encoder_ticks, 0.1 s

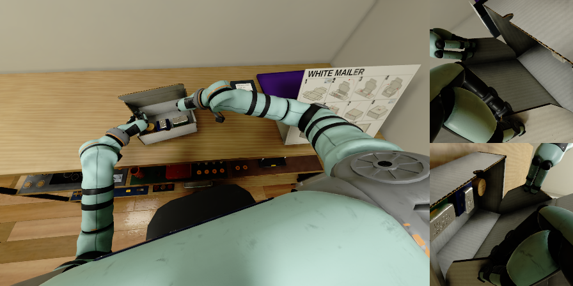R joints 47 41 -51 114 48 -57 -15, 502 -34 987, 76 1 -65, -1 100 0, 0, tips 13 20 104, 16 30 100, 4 30 100. L joints 6 14 -9 120 56 -51 -92, 498 139 987, 97 2 -24, -2 100 0, 0, tips 16 -22 104, 17 -32 101, 4 -31 101. Torso joints 303. Base. Head -17 58. Camera 91 -20 1413, 44 -16 -88, -29 -96 2
2585,2519,1469,3351,2599,1403,1876,0,13,20,104,16,30,100,4,30,100,2121,2206,1949,3412,2686,1467,1005,0,16,-22,104,17,-32,101,4,-31,101,303,0,0,2048,1853,2712

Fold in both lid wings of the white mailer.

2587,2520,1469,3349,2603,1405,1875,0,14,19,104,16,31,100,4,32,100,2120,2206,1947,3409,2688,1471,1001,0,15,-52,90,14,-14,88,5,-25,97,303,0,0,2048,1853,2712
